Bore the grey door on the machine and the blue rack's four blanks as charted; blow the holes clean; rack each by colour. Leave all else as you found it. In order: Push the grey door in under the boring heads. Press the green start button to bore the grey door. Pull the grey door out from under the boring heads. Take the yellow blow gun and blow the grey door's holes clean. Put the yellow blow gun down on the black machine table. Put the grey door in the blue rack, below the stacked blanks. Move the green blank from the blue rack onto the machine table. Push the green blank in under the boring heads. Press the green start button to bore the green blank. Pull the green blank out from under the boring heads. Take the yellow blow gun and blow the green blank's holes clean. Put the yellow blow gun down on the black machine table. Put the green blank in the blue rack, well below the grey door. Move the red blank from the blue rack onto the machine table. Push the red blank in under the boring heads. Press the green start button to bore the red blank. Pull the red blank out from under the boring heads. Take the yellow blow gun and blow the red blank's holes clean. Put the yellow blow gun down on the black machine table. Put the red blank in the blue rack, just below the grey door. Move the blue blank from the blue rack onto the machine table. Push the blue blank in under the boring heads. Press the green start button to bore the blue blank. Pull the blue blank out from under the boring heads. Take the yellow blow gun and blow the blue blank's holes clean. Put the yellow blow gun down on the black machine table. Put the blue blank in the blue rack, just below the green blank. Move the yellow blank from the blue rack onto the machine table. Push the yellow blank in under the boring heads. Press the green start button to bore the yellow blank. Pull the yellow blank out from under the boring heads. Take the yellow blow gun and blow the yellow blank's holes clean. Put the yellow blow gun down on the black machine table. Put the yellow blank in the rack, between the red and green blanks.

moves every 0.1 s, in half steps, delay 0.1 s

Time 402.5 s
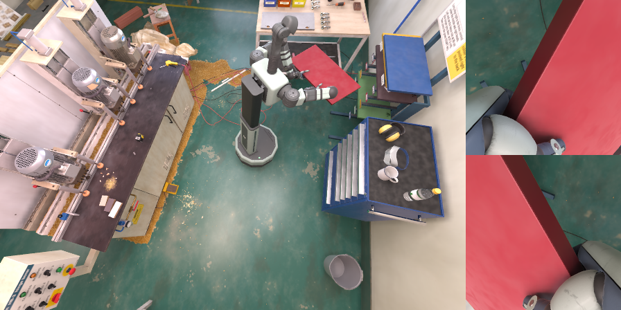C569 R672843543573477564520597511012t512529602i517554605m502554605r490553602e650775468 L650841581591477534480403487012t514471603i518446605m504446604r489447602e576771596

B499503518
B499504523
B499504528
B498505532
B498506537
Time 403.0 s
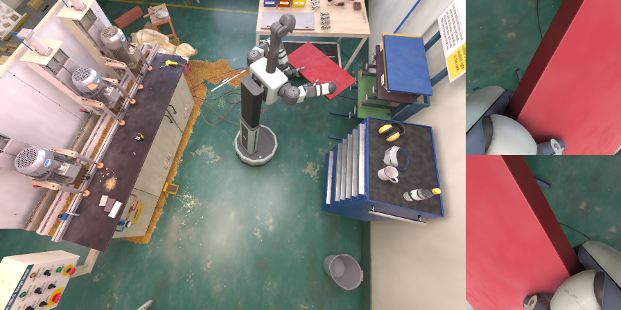C569 R666843555568477570519597513012t512529602i517554605m502554605r490553602e650775477 L640841592588477542482403486012t514471603i518446605m504446604r489447602e566771600

B498506542
B497507547
Lt501474487m500518491r502508497 B497508551
B497509554
B497509558
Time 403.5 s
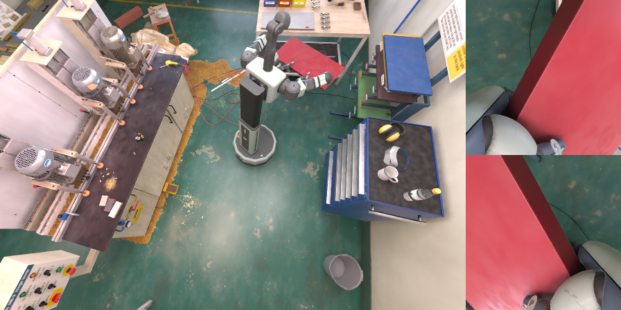C569 R649843579554477581517597516012t512529602i517554605m502554605r490553602e647775499 L617841611579477556484403482012t514471603i518446605m502446604r490447602e544771606

R494492501506498497500 Lm502517492 B496510563
B496510567
B496511570
B496511572
L501492496503502492500 B495512575
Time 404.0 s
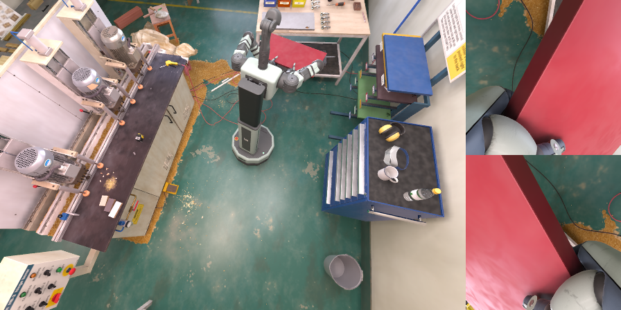C569 R622843605535478591513597519012t512529602i517554605m502554605r490553601e637775528 L584841629565477572489403479012t514471603i518446605m501446604r490447602e511771607

B495512577
B495512579
B495512582
L501492496505500493500 B495512583
B495513582
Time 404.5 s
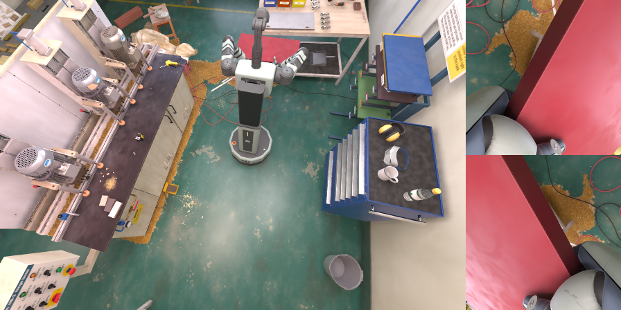C569 R577843629507478597507597522012t512529602i517554605m502554605r490553602e615775560 L534841640541477588495403477012t514471603i518446605m501446604r490447602e471771598

Rt502527487i499471484 B495513584
Lt500473487i498530484m503517491r500507498 B494513586
R494492497506500501500 L501490496505502495500 B494513586
R495490495 B495513586
B495513584
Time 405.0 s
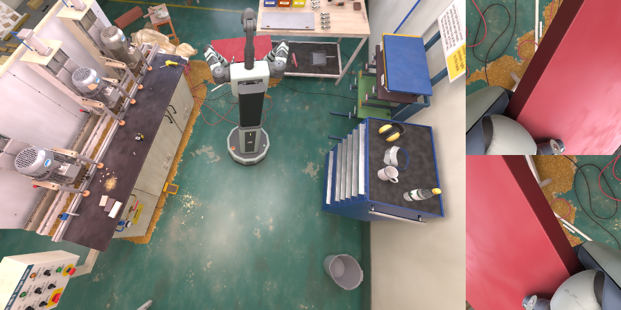C569 R518843639472478594499597523012t512529602i518554605m502554605r490553601e581775585 L473841634507478597503403477012t513471603i518446605m501446604r490447602e432771575

R497492496506498503500 B495513584
B495513584
R497492496 L506492497506500497500 B495512583
B495512580
B495512578
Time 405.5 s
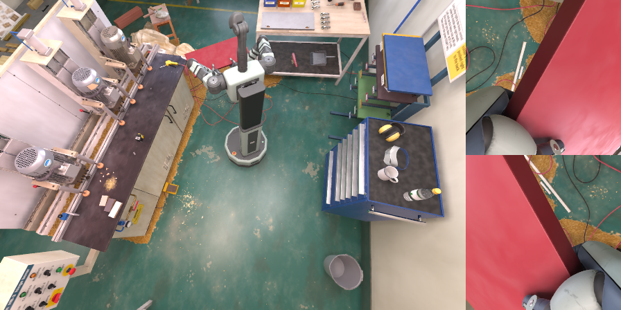C569 R465843629444478580492597521012t513529602i518554605m502554605r490553601e542775599 L424841611475478594510402480012t513471603i518446605m500446604r490447602e403771542

B495512577
L506492497508502499500 B496512574
B496511571
B496510568
B496510565
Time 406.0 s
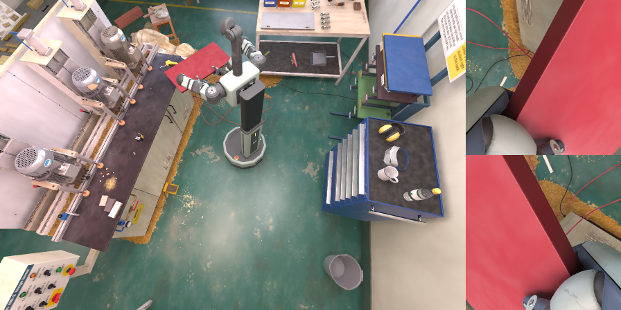C569 R422843607423478561487597518012t512529602i518554605m502554605r490553601e504775600 L388841578450478584515402483012t513471603i518446605m500446604r490447602e388771505

B497509560
B497509557
L506492503506502501500m504518491 B497508554
L506492501 B497508549
B497507544
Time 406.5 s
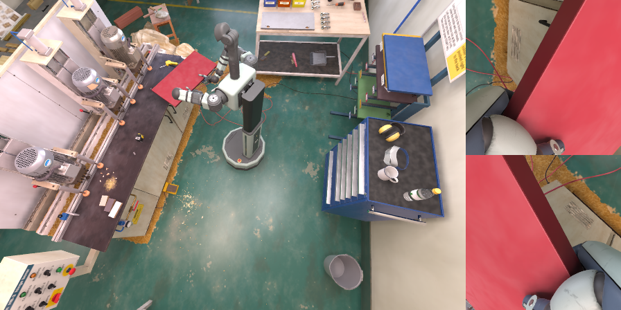C569 R395843582412478542483597515012t513529602i518554605m502554605r490553601e475775592 L368841546433479571518402487012t513471603i518446605m506446604r490447602e383771473

Lm497516492 B498506541
B498505537
B498505531
R502492498501500506500 B498504525
B499503520
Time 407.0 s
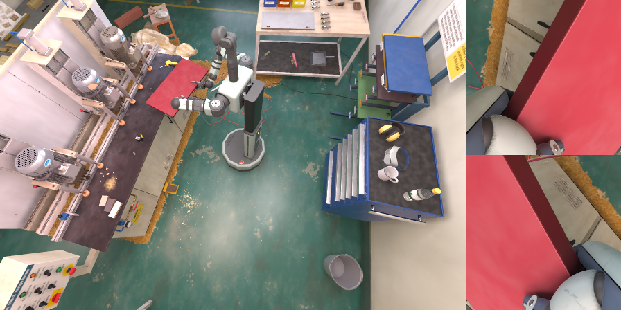C569 R381843564407478530481597512012t513529602i518554605m502554605r490553601e458775584 L360841525424479561519402489013t513471603i518446605m507446604r490447602e384771452

B500503516
B500502512
hold
B502499505
L507490505505500505500 B511497513
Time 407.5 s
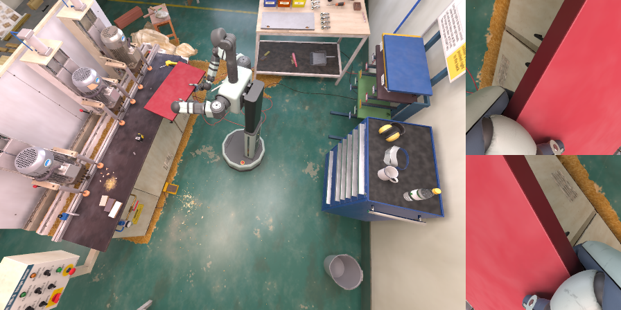C569 R376843556406479525481598511012t513529602i518554605m502554605r490553601e452775581 L357841517421479557519402490013t513471603i518446605m507446604r490447602e385771445

Lt502473486m497517491r500508497 B522493526
B532490537
B540488545
B544488550
B542488549
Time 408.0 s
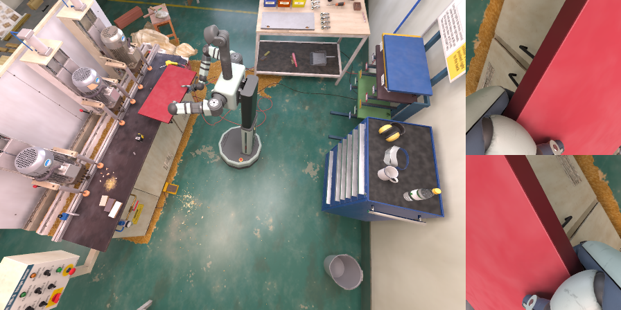C569 R355843552403479513480598509012t513529603i518554605m502554605r490553601e430776585 L340841510414479546520402494012t512471603i518446605m504446604r489447602e379772442

L508490499505502505500 B538489544
B530491536
B520494525
L512488500 B510497512
hold
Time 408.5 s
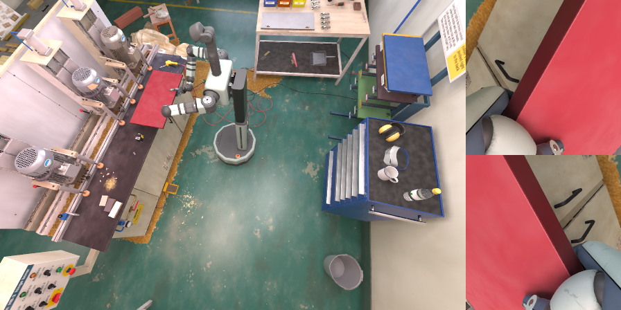C569 R332843543402479500480598506012t513529603i518554605m502554605r490553601e399775586 L323841499409480535521402497012t512471603i518446605m504446604r489447602e370771437

hold
hold
hold
hold
hold
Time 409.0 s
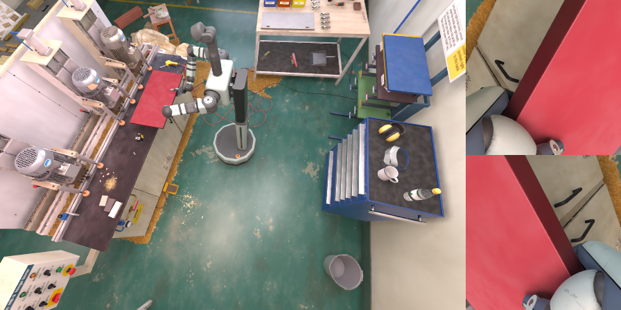C569 R332843542402479500479598506012t513529603i518554605m502554605r490553601e399775586 L324841499409479535521402497012t512471603i518446605m504446604r489447602e370771436

hold
hold
R507504507502500500500 L505504507502502498500
R504518516500502502500 L500520516502504500500
R500540528499504508500 L494540531503504506500
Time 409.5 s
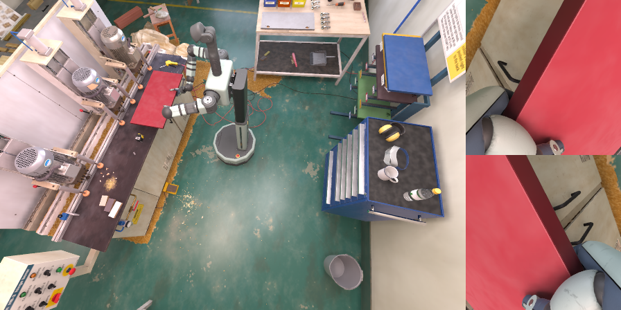C569 R332844543402481500481598507012t513529603i518554605m502553605r490552601e399776587 L323842499408481535519402497012t512471603i518446605m504446604r489447602e370772435

R495552537496506517500 L490552542506506511500
R499558535496504515500 L493558539506506511500
R499550524498502512500 L498552531505506509500
R502540512497502510500 L504544518
R504532499 L507534505503502504500
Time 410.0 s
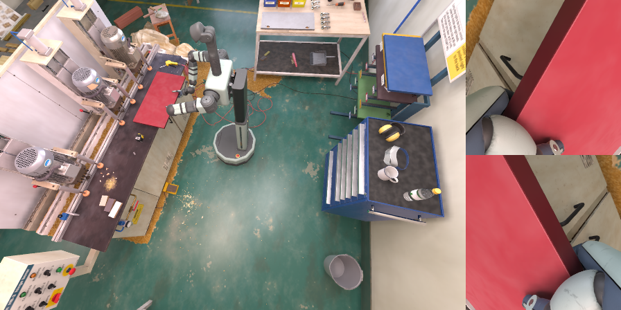C569 R331861552403478504478597507012t513529602i518554605m502554605r490553601e399785582 L321859509410479539521402495012t512471603i518446605m504446604r489447602e372784448

R501520496497500505500 L506524499502502500500
R501512496496500501500 L506516499502502498500
R499504496496500503500 L504506499504500497500
R501500496497500505500 L506500501504500499500t503473487
L504494501
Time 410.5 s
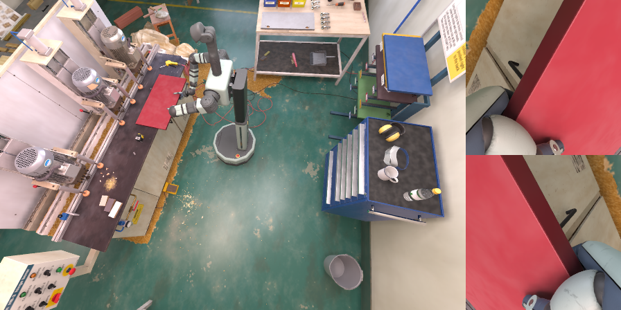C569 R332867552402482505483598506012t513529603i518554605m502554605r490553601e400791581 L321865509409483539517401496012t512471603i518446605m504446604r489447602e373790450

L504492501503502504500
R502494498499500508500
hold
Ri499470484m502483491r501491496
R504496497497500506500t501521491i499477490m502487494r501493497 L504494501503500508500t502479491i499523489m500513495r501506498
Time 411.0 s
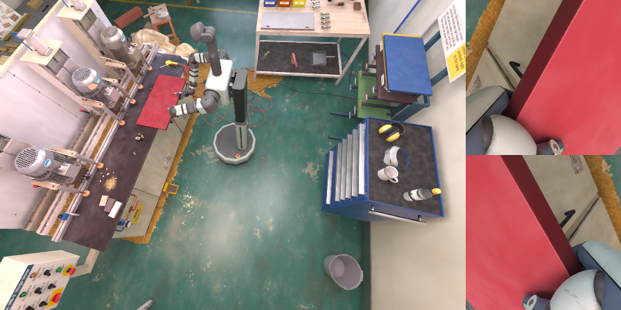C569 R332867552402483505484598506012t513529603i518554605m503554605r490553601e400790582 L321866509409484539516401497012t513471603i518446605m504446604r489447602e374790449

Rt500508498i500492498m500495499r500498499 Lt500493498i500508498m500505499r500502499
R504496497497500506500t500499500i502500500m498500500r499500500 L506494501503502504500t500501500i500499500m501500500r500499500e501498508
R503496495497500505500i501501500m498500500r499500500 L506494499502502500500m501500500e499496506
R504498497498500502500t500499500i501500500m499500499r500499500 Lt500501500m500501499
R504498497498500498500t500499500r501500500 L504498497500500498500t500502500i500502499m500501499r500501500
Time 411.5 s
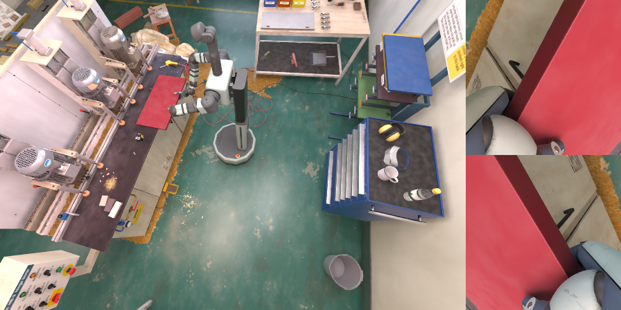C569 R332867552402484506484599504017t513527603i517557606m502557606r489556602e401790582 L321865510410483539517402496017t513472603i518442606m504443605r489444602e373790450

R504498497497500496500t500497500i501501499m500501499r501502500 L506498497499500496500t500504500i500500499m500499499r500498500
R506498499499500496500t500491500i500505499m500505499r500506500 L506496497499500494500t500510501i500496500m500494500r500493500
R508498499499500496500t500485501i500510499m501510500r500509500 L506496497499500494500t500512501i499491499m500489500r500489499
R512498498499500496500t500486501i500512500m501512500r500512500 L512498496499500494500t500513501i499487499m500487500r501489500
R518498496499500496500t500487501i500511500m501511500r500511500 L519500493t500513501i500488500m500488501r501489500
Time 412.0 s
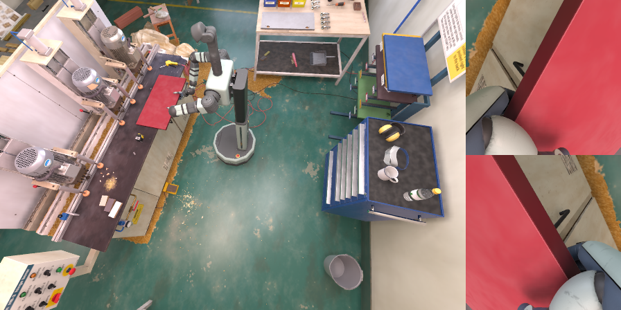C569 R332867552401487506487599503030t512519603i518562605m503562605r490561602e401790583 L322865510409486539513401497030t513480604i518438605m504437605r489438602e373789449

R531498492499500496500t500489501i500510501m500510501r500511500 L533500491499500496500t500513501i500490501m500489501r500490500
R547500489t500489500i500510500m500510500r500511500 L549500487t500512500i500491500m500490500r500490500
R561498485t500489500i500511500m500511500r500511500e493494493 L558498484t500512500i500491500m500489500r500489500
R565496487t500489500i499511500m500511500r500510500e488490486 L562496481t500512500i500492500m500489500r500489500
R561490500t500489499m500510500r500508500 L555490472t500511499i500491499m500492500r500492500
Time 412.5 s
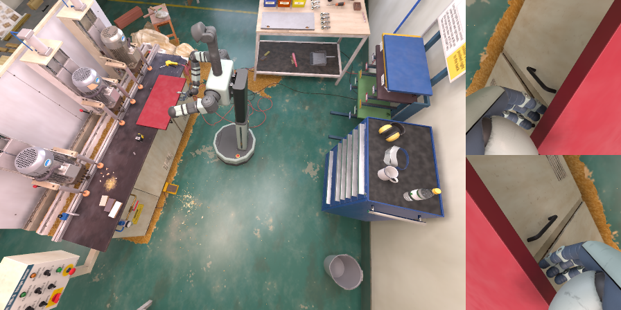C569 R344867549401490506490599502070t512499604i518582605m503581605r490581602e401788584 L333865507409490539510401497071t513502605i517418605m504417606r489419602e373788446

R553480519500502500500i500505499m500507500r500507500 L539482458500498502500i500494499r500493500
R543468545500506500500r500505500 L516470441500494502500
R534456568498508502500 L500458427502492500500m500499500
R527450579498508502500 L488452417502492500500e491434465
R526446583500508500500 L486450411500492500500e492430471
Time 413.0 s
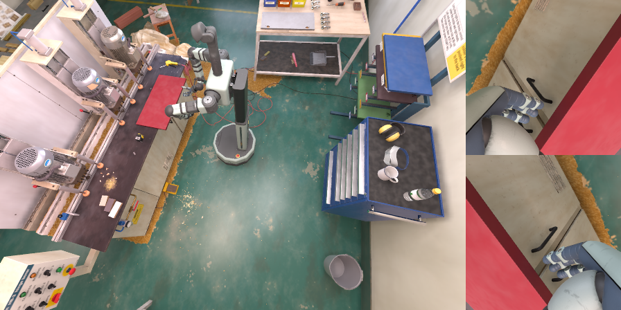C569 R356859561401489510490599502081t512490603i518589604m503590605r490590602e398780584 L339858491407490535510401497081t513510603i518411604m504411605r489410602e370779443

R526446583500508500500 L486450413500492500500
R526446583498508502500 L486448415502492500500
R523448580498508502500 L487452419502492500500
R522452572500506500500e524450529 L487458425500492502500
R518464554500506500500e519460520 L490468443
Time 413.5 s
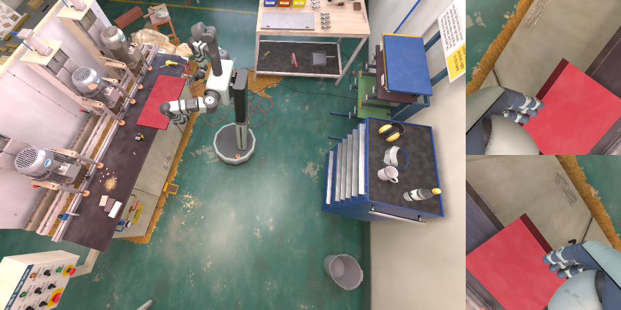C569 R361845583402490517490599502081t512490603i518589604m503590605r490590602e402764593 L334845468405490528510401497081t513510603i518411604m504410605r489410602e370761435

R513478535e514474514 L495478462502498500500
R508490517 L497490480500498500500
L501496494
R502498498
R502498498
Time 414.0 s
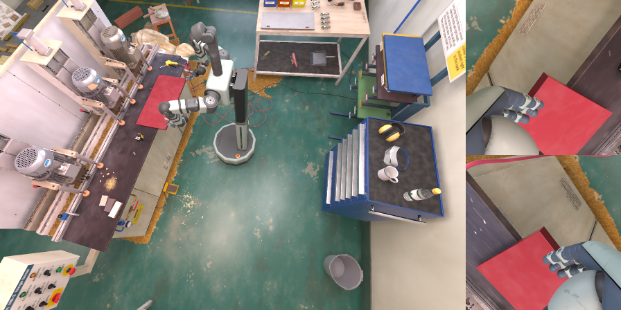C569 R363841590402490519490599502081t512490603i518589604m503590605r490590602e405758596 L333841461404489526510401498081t513510603i518411604m504410605r489410602e371755432

hold
hold
hold
R504500499
L502500500
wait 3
R502506498499500494500 L502506500499500494500
